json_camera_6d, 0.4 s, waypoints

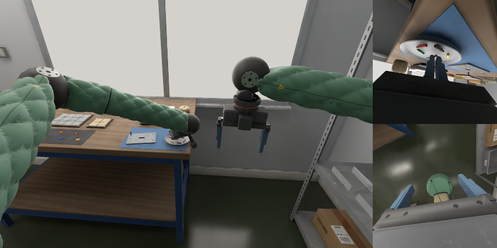R 158 64 560, 0 88 47, 98 9 -17, 110. L -51 68 984, -31 32 89, -90 21 -39, 5. Camera 552, 0 -88 -47
{"right": {"position": [0.158, 0.064, 0.560], "rotation": [0.188, -0.464, 0.866, 0.982, 0.086, -0.167], "gripper": 0.110}, "left": {"position": [-0.051, 0.068, 0.984], "rotation": [0.314, 0.922, -0.225, -0.896, 0.210, -0.390], "gripper": 0.005}}

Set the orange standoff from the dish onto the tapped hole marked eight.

{"right": {"position": [0.158, 0.064, 0.560], "rotation": [0.189, -0.464, 0.865, 0.982, 0.086, -0.168], "gripper": 0.110}, "left": {"position": [-0.064, 0.042, 0.972], "rotation": [0.499, 0.856, -0.137, -0.810, 0.404, -0.426], "gripper": 0.000}}
